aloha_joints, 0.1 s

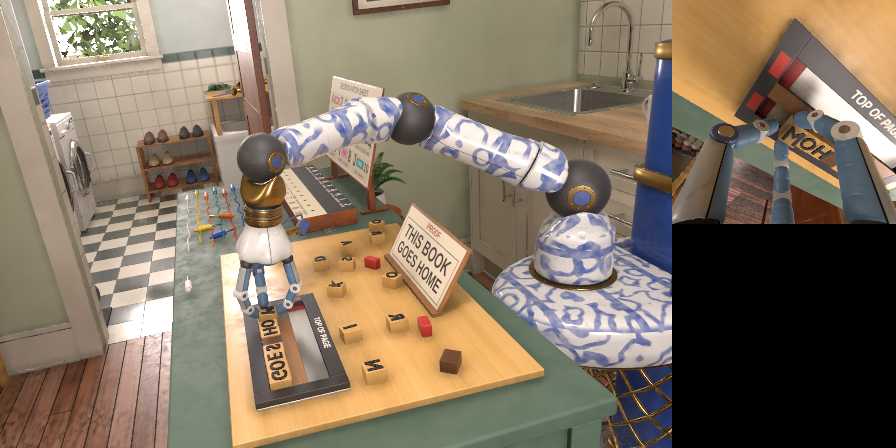R joints 27 62 71 66 -61 82 -64, 639 44 50, 13 -3 -99, -14 99 -4, 25, tips 0 -16 145, 22 9 146, -20 8 146. Torso joints 414. Base. Camera 645 862 480, -16 -92 -35, -97 21 -11
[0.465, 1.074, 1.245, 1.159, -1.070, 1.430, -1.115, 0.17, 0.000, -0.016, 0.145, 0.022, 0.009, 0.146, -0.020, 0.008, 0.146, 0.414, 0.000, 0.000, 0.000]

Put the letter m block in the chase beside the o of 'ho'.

[0.407, 1.110, 1.225, 1.044, -1.049, 1.507, -1.168, 0.07, 0.000, -0.015, 0.145, 0.013, 0.008, 0.144, -0.011, 0.006, 0.143, 0.414, 0.000, 0.000, 0.000]
